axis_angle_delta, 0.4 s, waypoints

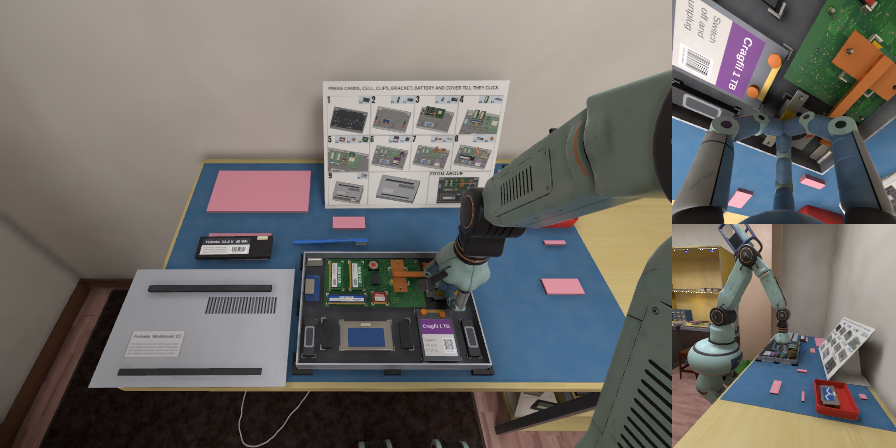R 356 -19 32, 0 -1 -100, 100 0 0, 0, tips 0 -8 133, 7 4 133, -6 3 134. Base. Head 0 52. Camera 50 210 648, 62 0 -79, 0 -100 0

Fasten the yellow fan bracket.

position: 0.0 0.0 -0.9; gripper: 2.1; thumb: 0.0 2.2 -2.0; index: -2.7 -1.5 -3.1; middle: 2.7 -1.6 -3.1
base: 0.0 0.0 0.0
